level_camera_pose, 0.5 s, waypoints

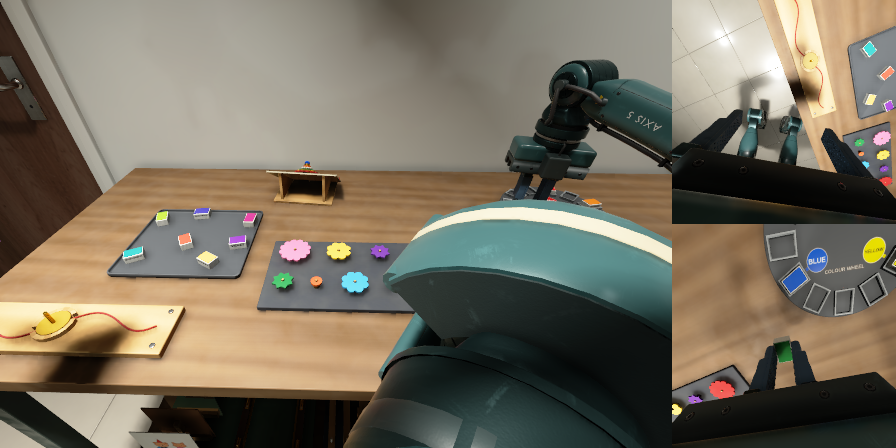R 348 309 467, -2 100 -1, 97 2 -24, 21. L -352 168 164, 0 100 0, 59 0 81, 110. Base. Head -54 37. Camera 393, 0 60 80, 100 0 0
R587577367498600499597502476021 L412542291500600500559500581110 B500500500 E500500

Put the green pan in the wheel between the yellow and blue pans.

R612584368498600500595502469018
